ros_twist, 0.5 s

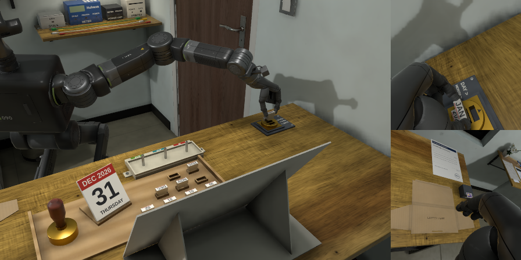R 435 20 1144, 0 0 -100, 100 0 0, 96, tips 15 -12 123, 21 106 124, 4 106 125, -13 107 122, -28 104 102. L 76 893 884, 22 14 -97, 51 -86 0, 16, tips 16 -24 124, 16 -65 126, 7 -45 63, -10 -43 56, -22 -42 51. Base. Camera 1170 647 1475, -85 -2 -52, -2 100 0

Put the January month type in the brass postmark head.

right_twist: {linear: {x: 0.000, y: 0.000, z: 0.000}, angular: {x: 0.00, y: 0.00, z: 0.00}}
right_gripper: {position: 0.096}
right_thumb: {thumb_x: 0.000, thumb_y: 0.000, thumb_z: 0.000}
right_index: {index_x: 0.000, index_y: 0.000, index_z: 0.000}
right_middle: {middle_x: 0.000, middle_y: 0.000, middle_z: 0.000}
right_ring: {ring_x: 0.000, ring_y: 0.000, ring_z: 0.000}
right_little: {little_x: 0.000, little_y: 0.000, little_z: 0.000}
left_twist: {linear: {x: -0.001, y: -0.001, z: -0.020}, angular: {x: -0.02, y: 0.00, z: 0.00}}
left_gripper: {position: 0.001}
left_thumb: {thumb_x: 0.000, thumb_y: 0.000, thumb_z: 0.000}
left_index: {index_x: 0.000, index_y: 0.000, index_z: 0.000}
left_middle: {middle_x: 0.000, middle_y: 0.000, middle_z: 0.000}
left_ring: {ring_x: 0.000, ring_y: 0.000, ring_z: 0.000}
left_little: {little_x: 0.000, little_y: 0.000, little_z: 0.000}
cmd_vel: {linear: {x: 0.000, y: 0.000}, angular: {z: 0.000}}
